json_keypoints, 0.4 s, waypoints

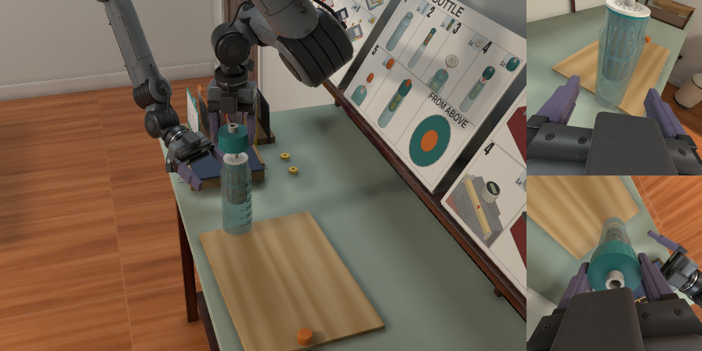R 153 -79 267, 0 0 -100, -91 42 0, 66. L 122 -4 126, 46 -83 -31, -88 -48 0, 94. Base. Camera -95 -1202 920, 22 81 -55, 96 -27 0
{"right": {"points": [153.4, -79.2, 386.6, 192.4, -97.1, 266.5, 114.5, -61.2, 266.6]}, "left": {"points": [66.7, 96.2, 162.7, 71.5, -31.2, 125.5, 171.5, 23.5, 125.6]}, "base": [0.0, 0.0, 0.000]}

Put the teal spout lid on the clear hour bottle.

{"right": {"points": [156.8, -72.1, 365.2, 191.1, -87.9, 245.2, 122.5, -56.2, 245.2]}, "left": {"points": [84.0, 63.6, 147.1, 88.7, -63.8, 109.8, 188.7, -9.1, 109.9]}, "base": [0.0, 0.1, 0.000]}
